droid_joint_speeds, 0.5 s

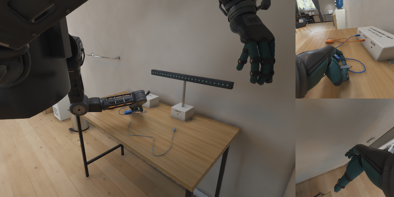R joints 127 5 -131 61 -66 103 -44, 619 -144 448, 8 6 -99, -13 -99 -7, 96, tips 15 -12 123, 21 106 124, 4 106 125, -13 107 122. L joints -10 16 13 103 -28 -99 133, 358 559 30, 33 36 -87, 74 -67 0, 1, tips 17 -34 106, 22 -55 109, 6 -45 62, -10 -43 55. Torso joints 402. Base. Camera 311 -525 523, 10 94 -34, 99 -10 0

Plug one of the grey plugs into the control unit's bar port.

[0.00, 0.00, 0.00, 0.00, 0.00, 0.00, 0.00, 0.00, 0.000, 0.000, 0.000, 0.000, 0.000, 0.000, 0.000, 0.000, 0.000, 0.000, 0.000, 0.000, 0.10, 0.28, 0.22, -0.39, 0.28, 0.42, -0.23, 1.00, 0.001, -0.006, -0.003, 0.001, 0.006, -0.007, 0.000, 0.000, 0.000, 0.000, 0.000, 0.000, 0.000, 0.000, 0.000, 0.000]
